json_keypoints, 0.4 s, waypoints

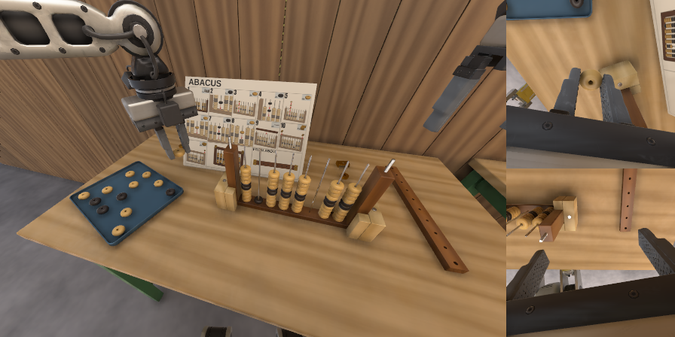R 370 -330 286, 0 0 -100, 0 -100 0, 110. L 435 177 183, 0 0 -100, 67 -74 0, 26. Base. Head 1 41. Camera 124 2 400, 76 1 -66, 2 -100 0
{"right": {"points": [369.6, -330.0, 405.8, 369.6, -265.1, 285.7, 369.6, -395.1, 285.8]}, "left": {"points": [435.2, 177.0, 302.8, 450.7, 160.0, 182.8, 419.8, 193.9, 182.8]}, "base": [0.0, 0.0, 0.000], "head": [0.020, 0.715]}

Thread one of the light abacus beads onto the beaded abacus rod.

{"right": {"points": [369.5, -330.2, 405.8, 369.6, -265.2, 285.8, 369.5, -395.2, 285.8]}, "left": {"points": [429.3, 75.4, 361.8, 441.8, 61.3, 241.8, 416.8, 89.3, 241.8]}, "base": [-0.1, 0.0, 0.000]}
